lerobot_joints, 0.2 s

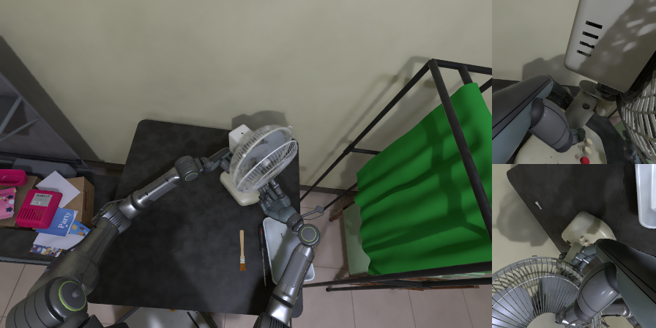R joints 54 -11 50 68 -69 106, 744 243 196, 2 93 37, 4 37 -93, 96, tips 18 -2 148, 29 112 149, 8 112 149, -11 48 78, -25 47 71. L joints 17 34 98 41 -46 67, 751 371 116, 51 -71 -49, -81 -58 -1, 35, tips 18 -29 147, 27 -79 149, 7 -83 149, -12 -51 67, -26 -50 61. Torso joints 631. Camera 347 78 1097, 38 27 -88, 75 -65 12
{"right_j1.pos": 54.2, "right_j2.pos": -11.2, "right_j3.pos": 50.4, "right_j4.pos": 68.5, "right_j5.pos": -69.4, "right_j6.pos": 106.2, "right_grip.pos": 84, "right_thumb_x.pos": 17.6, "right_thumb_y.pos": -1.9, "right_thumb_z.pos": 147.9, "right_index_x.pos": 28.5, "right_index_y.pos": 111.9, "right_index_z.pos": 149.4, "right_middle_x.pos": 7.7, "right_middle_y.pos": 111.8, "right_middle_z.pos": 149.3, "right_ring_x.pos": -11.3, "right_ring_y.pos": 47.8, "right_ring_z.pos": 78.4, "right_little_x.pos": -25.0, "right_little_y.pos": 46.6, "right_little_z.pos": 70.7, "left_j1.pos": 17.4, "left_j2.pos": 34.5, "left_j3.pos": 97.8, "left_j4.pos": 41.2, "left_j5.pos": -45.6, "left_j6.pos": 66.6, "left_grip.pos": 30, "left_thumb_x.pos": 17.7, "left_thumb_y.pos": -28.7, "left_thumb_z.pos": 147.2, "left_index_x.pos": 27.4, "left_index_y.pos": -79.2, "left_index_z.pos": 149.1, "left_middle_x.pos": 7.0, "left_middle_y.pos": -83.5, "left_middle_z.pos": 148.8, "left_ring_x.pos": -12.4, "left_ring_y.pos": -51.2, "left_ring_z.pos": 66.9, "left_little_x.pos": -26.0, "left_little_y.pos": -49.6, "left_little_z.pos": 60.5, "t1.pos": 631.5}

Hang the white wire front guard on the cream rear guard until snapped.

{"right_j1.pos": 54.6, "right_j2.pos": -11.1, "right_j3.pos": 51.4, "right_j4.pos": 66.8, "right_j5.pos": -70.5, "right_j6.pos": 108.8, "right_grip.pos": 89, "right_thumb_x.pos": 17.7, "right_thumb_y.pos": -5.6, "right_thumb_z.pos": 147.9, "right_index_x.pos": 28.5, "right_index_y.pos": 114.7, "right_index_z.pos": 149.4, "right_middle_x.pos": 7.7, "right_middle_y.pos": 114.8, "right_middle_z.pos": 149.3, "right_ring_x.pos": -11.4, "right_ring_y.pos": 47.8, "right_ring_z.pos": 78.5, "right_little_x.pos": -25.6, "right_little_y.pos": 46.6, "right_little_z.pos": 70.5, "left_j1.pos": 17.5, "left_j2.pos": 34.5, "left_j3.pos": 97.7, "left_j4.pos": 41.3, "left_j5.pos": -45.5, "left_j6.pos": 66.7, "left_grip.pos": 17, "left_thumb_x.pos": 22.0, "left_thumb_y.pos": -70.6, "left_thumb_z.pos": 130.3, "left_index_x.pos": 25.1, "left_index_y.pos": -58.9, "left_index_z.pos": 142.1, "left_middle_x.pos": 6.1, "left_middle_y.pos": -61.3, "left_middle_z.pos": 140.7, "left_ring_x.pos": -11.7, "left_ring_y.pos": -50.7, "left_ring_z.pos": 66.3, "left_little_x.pos": -25.6, "left_little_y.pos": -49.6, "left_little_z.pos": 60.5, "t1.pos": 631.5}
